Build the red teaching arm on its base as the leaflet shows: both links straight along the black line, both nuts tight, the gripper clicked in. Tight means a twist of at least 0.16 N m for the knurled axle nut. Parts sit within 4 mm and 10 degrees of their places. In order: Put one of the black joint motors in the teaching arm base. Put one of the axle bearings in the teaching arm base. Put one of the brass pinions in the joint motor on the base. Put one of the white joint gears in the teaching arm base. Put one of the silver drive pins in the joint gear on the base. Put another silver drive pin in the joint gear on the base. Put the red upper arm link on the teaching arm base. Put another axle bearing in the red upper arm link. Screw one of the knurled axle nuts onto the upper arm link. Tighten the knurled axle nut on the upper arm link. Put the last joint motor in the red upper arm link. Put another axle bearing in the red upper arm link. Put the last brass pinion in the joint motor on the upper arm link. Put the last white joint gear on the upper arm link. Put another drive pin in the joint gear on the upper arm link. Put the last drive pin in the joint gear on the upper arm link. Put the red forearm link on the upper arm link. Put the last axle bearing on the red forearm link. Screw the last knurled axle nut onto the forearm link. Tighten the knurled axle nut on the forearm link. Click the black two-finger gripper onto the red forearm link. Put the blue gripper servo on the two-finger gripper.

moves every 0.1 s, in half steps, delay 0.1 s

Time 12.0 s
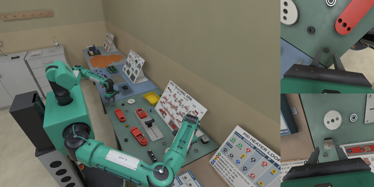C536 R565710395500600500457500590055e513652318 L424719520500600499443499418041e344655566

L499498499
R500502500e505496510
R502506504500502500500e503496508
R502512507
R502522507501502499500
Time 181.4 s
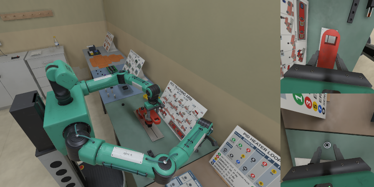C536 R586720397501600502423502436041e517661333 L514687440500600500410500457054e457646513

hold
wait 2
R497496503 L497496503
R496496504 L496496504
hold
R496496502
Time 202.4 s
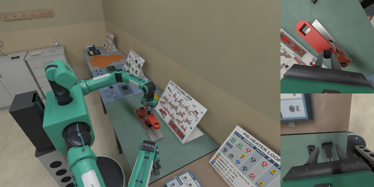C536 R505717359501600501415501448057e474652271 L509690453500600499417500556025e450649525

L497498500499612499500
L497498500499610499500e501498499
L497498500500612497500
L497498500500612497500
L497498500499612499500
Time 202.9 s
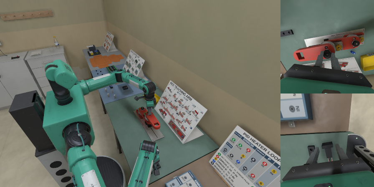C536 R505717359501600501415501448057e474652271 L509690453500600499502501600025e451649524

L499498501500604500515
L496498502500568500509
hold
hold
L499498501500492500500e501494499
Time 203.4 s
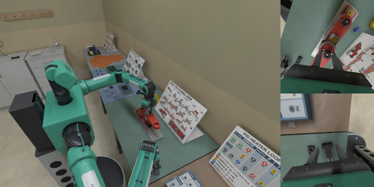C536 R505717358501600501415501448057e474652271 L509690453500600499566501575034e451650524

L499498501500456500500e501494499
L499498501500418500500
L497500500500396500500
L497498500500392500500e501500499
L497498500500392500500
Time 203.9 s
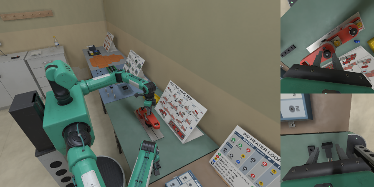C536 R505717358501600501415501448057e474652271 L509690453500600499524501597034e451649524

L497498503500392500500
L496498502500392500500e501500499
L497498500500392500500
L497498500500392500500
L499498501499390501500e501498499
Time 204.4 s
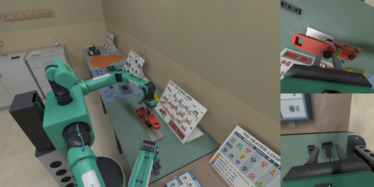C536 R505717359501600501415501448057e474652271 L509690453500600499433500574034e450649525

L499498501499390501500
L499498501500392500500
L496500502500392500500
L496498502500392500500e503498497
L497498500499392501500
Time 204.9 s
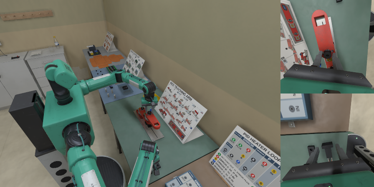C536 R505717359501600501415501448057e474652271 L509690453500600499401500486034e450650525

L497498500499392501500
L497498500500392500500e503498497
L496498502501392501500
L497498500500390500500
L499498501499392501500e503500500
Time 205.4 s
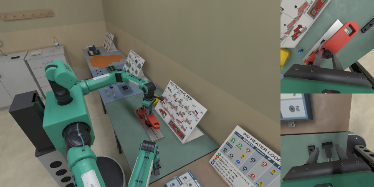C536 R505717359501600501415501448057e474652271 L509690453500600500456500410034e450649525

L499498501499392501500
L497498503500392500500
L496498502500392500500
L497498500500392500500e501498499
L497498500500392500500
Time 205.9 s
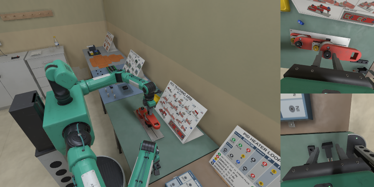C536 R505717359501600501415501448057e474652271 L509690453500600499549500413034e450649525

L497498500500390500500
L497498500500392500500e501502499
L497498500500392500500
L497498500500392500500e500498500
L497498500500398500500
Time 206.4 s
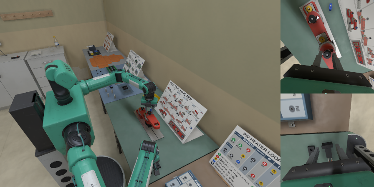C536 R505717359501600501415501448057e474652271 L509690453500600500600500492034e451649524

L497498503500434500500
hold
L499498501499496499500
L497498500499500499466
hold
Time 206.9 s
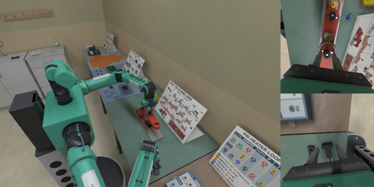C536 R505717359501600501415501448057e474652271 L509690453500600499592500539034e450649525

hold
hold
hold
hold
L497498500500544500500
L497498500500586500500
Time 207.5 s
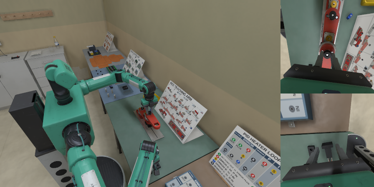C536 R505717358501600501415501448057e474652271 L509690453500600499593500537025e450649525

L497498500500606500500e501498499
L497498500500608500500
L497498500501608499500
L497498500500610497500
L497498500499610499500e501498501
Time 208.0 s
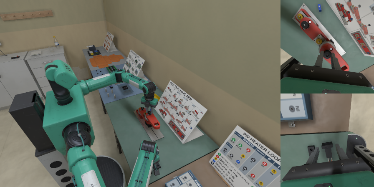C536 R505717359501600501415501448057e474652271 L509690453500600500584500446025e451649524

L499498501500608500500
L499498501500608500500
L497498500499608499500
L497498500500608497500
L497498500500610497500e501498499
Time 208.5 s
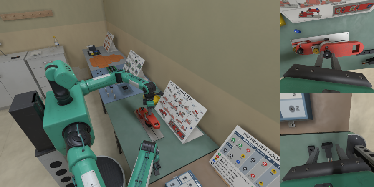C536 R505717358501600501415501448057e474652271 L509690453500600499503499400025e451649524

L497498500500608500500
L497498500500608500500
L497498500500608500500
L499498501499610499500e501498499
L499498501499610499500
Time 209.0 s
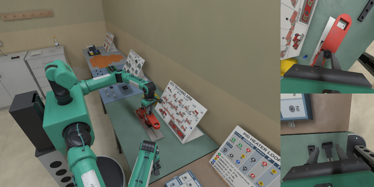C536 R505717359501600501415501448057e474652271 L509690453499600499419499442025e451650524

L497498500500608497500
L496498502500608497500
L497498500500608500500e500498500
L499498501500608500500
L497498500500608497500
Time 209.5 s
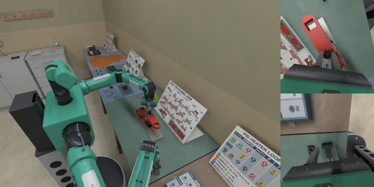C536 R505717359501600501415501448057e474652271 L509690453499600499406499534025e451649524

L497498500500610497500
L499498501499610499500e501496501
L499498501499608499500
L497498500500608497500
L497498500499608499500
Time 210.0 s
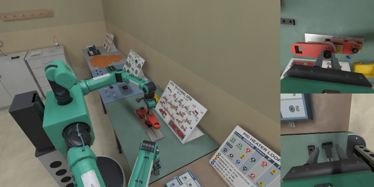C536 R505717358501600501415501448057e474652271 L509690453500600499475500597025e451649524

L497498500499610499500
L497498500499610499500
L497498500499602499515e501498499
L497498500500564500509
L497498500500526500500
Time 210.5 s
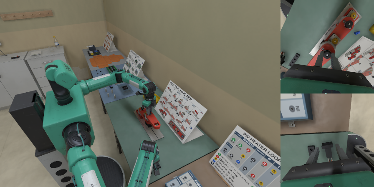C536 R505717359501600501415501448057e474652271 L509690453500600499563501578035e451649524

hold
L497498503499492499500
L497498503499456499500
L496498502500416500500
L497500500500396500500e503498497
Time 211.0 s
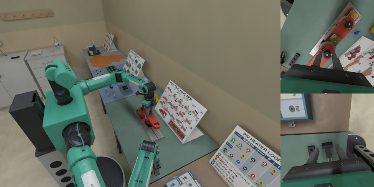C536 R505717359501600501415501448057e474652271 L509690453500600499551501586034e450649525

L497500500500392500500
L499498501499392501500
L497498500499392501500
L497498500500392500500e503496497
L497498500500392500500
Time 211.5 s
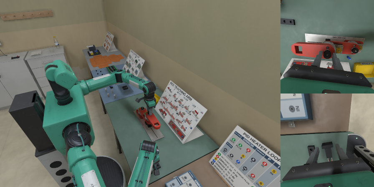C536 R505717359501600501415501448057e474652271 L509690453500600499458501591034e450650525

L497496503500392500500
L497498503499390501500
L497498500500390503500e503498497
L497500500501392501500
L497498500500392500500
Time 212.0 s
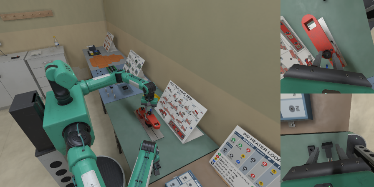C536 R505717359501600501415501448057e474652271 L509690453500600499401500515034e450650525

L496498502500392500500
L497498503500392500500e501498499
L497498500500392500500
L497498500499392501500
L497498500499392501500e501500499
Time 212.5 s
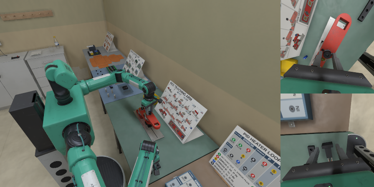C536 R505717359501600501415501448057e474652271 L509690453500600499431500427034e450649525

L499498501500392500500
L499498501500392500500
L497498500500392500500e501500499
L497498500500390500500
L496498502500390500500
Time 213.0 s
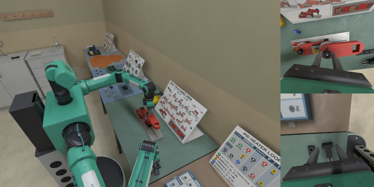C536 R505717359501600501415501448057e474652271 L509690453500600500521500402034e450649524

L496498502499392501500e500502500
L499498501499392501500
L499498501500392500500
L497500500500392500500e501500499
L497498500500392500500
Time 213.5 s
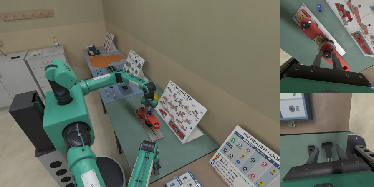C536 R505717359501600501415501448057e474652271 L509690453500600499593500463034e451649524

L497498500500392500500
L497498500500398500500
L496498502500434500500e501496501
hold
hold
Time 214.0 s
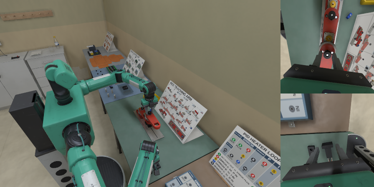C536 R505717359501600501415501448057e474652271 L509690453500600499592501539034e451649524

L497498500500500500466
hold
hold
hold
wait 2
L497498500499544499500
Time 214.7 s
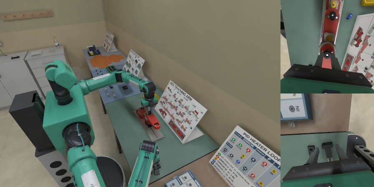C536 R505717359501600501415501448057e474652271 L509690453500600499592501539025e450649524

L497498500499586499500
L497498500499608499500
L497498500501608499500
L497498500500608497500e501498499
L497498500499608499500
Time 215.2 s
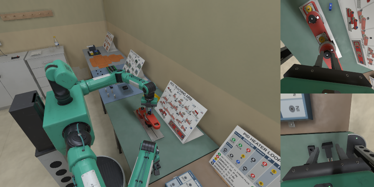C536 R505717359501600501415501448057e474652271 L509690453500600499596500472025e451650524

L499498501500608500500
L499498501500608500500
L497498500499608499500e501496501
L497498500499608499500
L497498500500610497500
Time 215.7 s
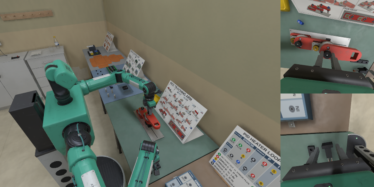C536 R505717358501600501415501448057e474652271 L509690453500600499531499405025e451649524

L497498500499610499500
L497498500500608500500
L496498502500608500500
L496498502499608499500e501500499
L496498502499608499500
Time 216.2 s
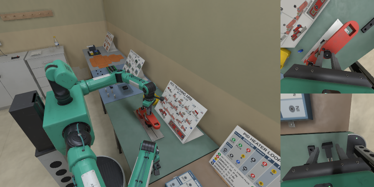C536 R505717358501600501415501448057e474652271 L509690453500600499439499421025e451650524

L497498503501608499500
L499498501501610499500e501496499
L499498501500610500500
L497498500499608499500
L497498500500608497500
